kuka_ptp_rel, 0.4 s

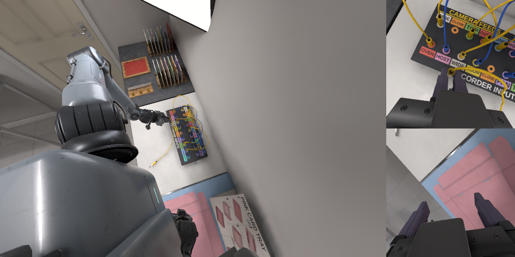R joints -48 14 -32 132 -20 -90 -1, 39 -55 228, -22 17 -96, 78 -57 -28, 94. L joints -22 79 -63 99 30 -19 80, 199 514 124, 53 9 -84, 9 -99 -4, 15. Torso joints 705. Head 64 68. Camera 185 51 993, 16 34 -93, 90 -44 0

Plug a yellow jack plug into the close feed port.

R: PTP_REL {A1 -0.01, A2 0.07, A3 0.01, A4 -0.11, A5 0.00, A6 0.14, A7 0.03}
L: PTP_REL {A1 10.24, A2 -4.48, A3 2.27, A4 -5.81, A5 -7.70, A6 -0.31, A7 5.11}
L: GRIP(0.0)
